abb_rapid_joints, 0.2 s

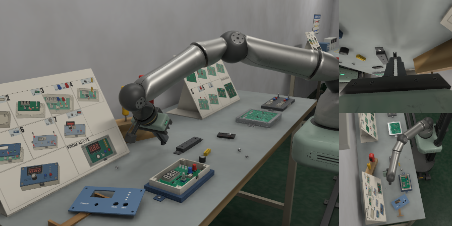R joints -33 71 42 55 -60 106 -23, 490 381 51, 5 -68 -73, 100 7 0, 8. Torso joints 486. Base. Camera -91 1180 422, 55 -79 -28, -82 -57 0
MoveAbsJ [-32.9,71.0,41.5,55.5,-60.2,105.9,-23.1], vmax, fine, tool0;
g_MoveTo 7.5;
Set_torso [486.2];
Set_base [0.0,0.0,0.0];

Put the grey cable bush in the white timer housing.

MoveAbsJ [-34.5,71.1,37.1,50.8,-46.7,109.8,-11.8], vmax, fine, tool0;
g_MoveTo 0.0;
